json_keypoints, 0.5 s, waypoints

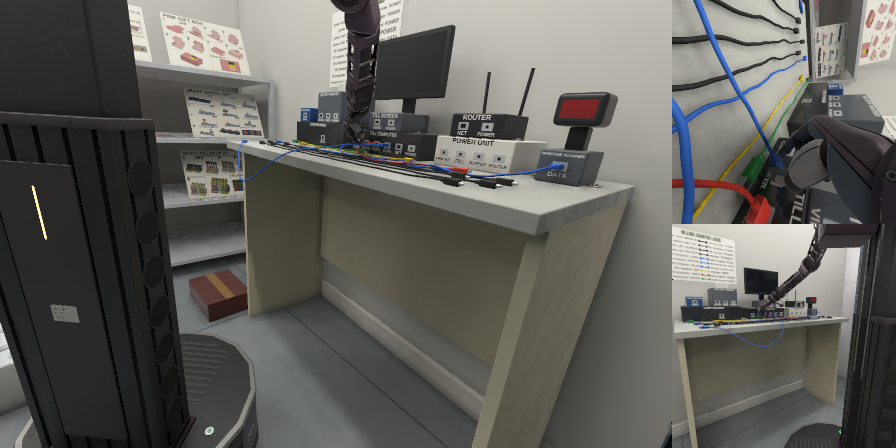R 455 -489 890, 42 -48 -77, 75 66 0, 5, tips 15 26 104, 15 50 105, 5 37 52, -8 36 47, -18 35 43. Base. Camera -588 -476 939, 95 4 -31, 7 -100 6
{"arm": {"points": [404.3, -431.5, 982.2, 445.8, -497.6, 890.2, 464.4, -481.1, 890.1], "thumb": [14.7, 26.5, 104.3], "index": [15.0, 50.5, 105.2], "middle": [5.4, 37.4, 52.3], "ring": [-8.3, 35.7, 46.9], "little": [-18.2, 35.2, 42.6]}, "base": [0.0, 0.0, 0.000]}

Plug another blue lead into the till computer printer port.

{"arm": {"points": [409.0, -441.9, 983.3, 452.4, -506.6, 891.5, 467.4, -493.4, 891.4], "thumb": [14.5, 49.5, 94.2], "index": [16.6, 29.9, 96.1], "middle": [5.3, 37.5, 52.9], "ring": [-8.4, 35.8, 46.8], "little": [-18.3, 35.2, 42.7]}}
